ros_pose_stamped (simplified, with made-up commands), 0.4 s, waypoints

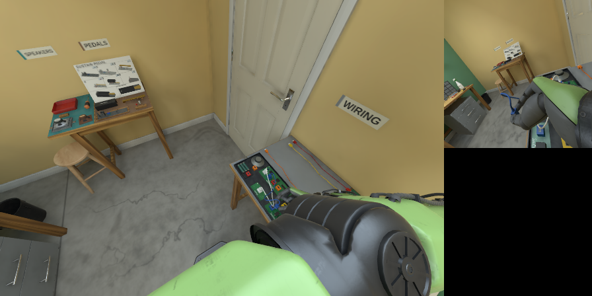R 178 -349 125, 5 87 -49, 100 -5 0, 4, tips 16 34 124, 16 61 125, 7 45 62, -10 43 55. Base. Head -29 52. Camera 116 -37 776, 55 -30 -78, -48 -88 0
pose: {position: {x: 0.1776, y: -0.3494, z: 0.1253}, orientation: {x: -0.628, y: -0.594, z: -0.364, w: 0.346}}
gripper: {position: 0.0036}
thumb: {thumb_x: 0.0165, thumb_y: 0.0345, thumb_z: 0.1241}
index: {index_x: 0.0156, index_y: 0.0607, index_z: 0.1247}
middle: {middle_x: 0.0067, middle_y: 0.0455, middle_z: 0.0622}
ring: {ring_x: -0.0101, ring_y: 0.0430, ring_z: 0.0554}
base: {forward: 0.0000, left: 0.0000, turn_left: 0.000}
head: {pan: -0.500, tilt: 0.899}

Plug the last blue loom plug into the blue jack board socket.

pose: {position: {x: 0.1782, y: -0.3499, z: 0.0809}, orientation: {x: -0.622, y: -0.596, z: -0.366, w: 0.352}}
gripper: {position: 0.0000}
thumb: {thumb_x: 0.0164, thumb_y: 0.0446, thumb_z: 0.1211}
index: {index_x: 0.0171, index_y: 0.0506, index_z: 0.1213}
middle: {middle_x: 0.0067, middle_y: 0.0456, middle_z: 0.0623}
ring: {ring_x: -0.0101, ring_y: 0.0431, ring_z: 0.0553}
